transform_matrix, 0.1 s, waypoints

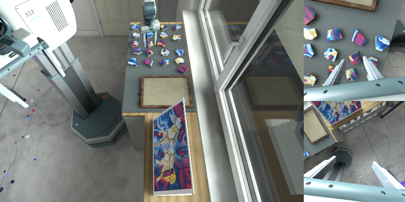R 457 -250 561, 0 0 -100, 0 -100 0, 128. L 325 482 125, -1 -1 -100, -59 -81 1, 62. Base. Camera 905 -302 1004, -29 40 -87, 81 58 0
right matrix: 1.000 0.000 -0.001 0.457 0.000 -1.000 0.000 -0.250 -0.001 0.000 -1.000 0.561; gripper: 0.128
left matrix: 0.805 -0.593 -0.006 0.325 -0.593 -0.805 -0.006 0.482 -0.001 0.009 -1.000 0.125; gripper: 0.062
base: 0.000 0.000 0.000

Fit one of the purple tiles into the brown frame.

right matrix: 1.000 0.000 -0.001 0.458 0.000 -1.000 0.000 -0.251 -0.001 0.000 -1.000 0.561
left matrix: 0.871 -0.491 0.001 0.312 -0.491 -0.871 -0.003 0.493 0.002 0.002 -1.000 0.061
base: 0.000 0.001 0.000
